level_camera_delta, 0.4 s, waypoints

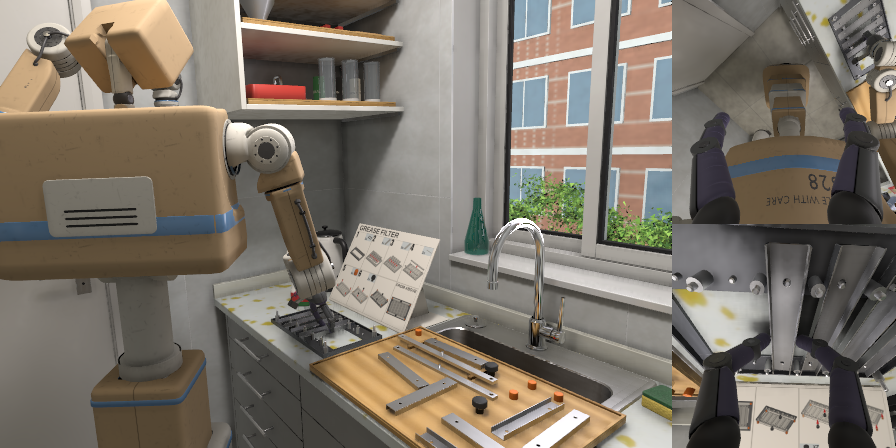R -49 530 1273, 26 95 17, -56 0 83, 29, tips 0 -24 146, 0 21 145. L -428 48 1180, 0 100 0, 100 0 0, 126, tips 0 75 146, 0 -74 147. Base. Camera 552, -1 17 99, 100 4 0

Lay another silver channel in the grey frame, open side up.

R524460475500500500502t500501500i500502500 L500500500 B500500500
